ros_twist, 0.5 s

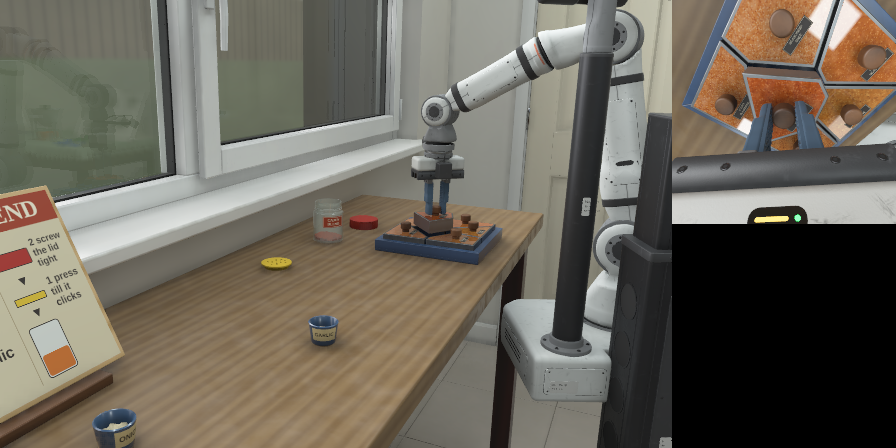R 256 357 90, 0 0 -100, 26 -97 0, 23. Base. Camera -1159 552 415, 97 2 -25, 3 -100 1

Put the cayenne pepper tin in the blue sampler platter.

twist: {linear: {x: 0.000, y: 0.000, z: -0.012}, angular: {x: 0.00, y: 0.00, z: 0.00}}
gripper: {position: 0.012}
cmd_vel: {linear: {x: 0.000, y: 0.000}, angular: {z: 0.000}}
